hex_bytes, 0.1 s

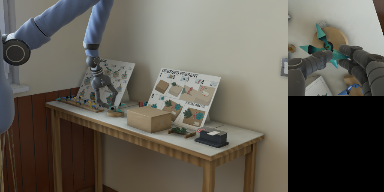R -196 573 2349, 31 94 12, -91 33 -24, 11, tips 0 -18 177, 15 15 178, -15 17 178. Base. Camera 645, 0 22 98, 100 -1 0

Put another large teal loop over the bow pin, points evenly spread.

7FD81783C800800800F12800800800800800800800800800800800800
